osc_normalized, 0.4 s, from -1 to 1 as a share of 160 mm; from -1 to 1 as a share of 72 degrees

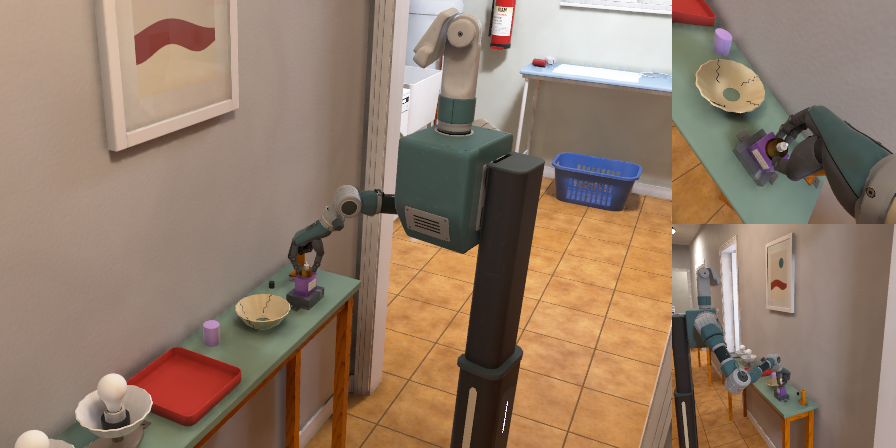R 500 -74 902, 0 1 -100, 82 57 0, 24, tips 14 26 124, 24 66 125, 6 64 125, -10 41 57, -22 41 52. Base. Camera -619 1263 1787, 56 -73 -40, -78 -62 4

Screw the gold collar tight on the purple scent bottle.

[-0.006, -0.005, 0.001, 0.000, 0.000, -0.510, 0.80, 0.000, 0.000, 0.000, 0.000, 0.000, 0.000, 0.000, 0.000, 0.000, 0.000, 0.005, -0.006, -0.002, 0.005, -0.011, 0.000, 0.000, 0.000]
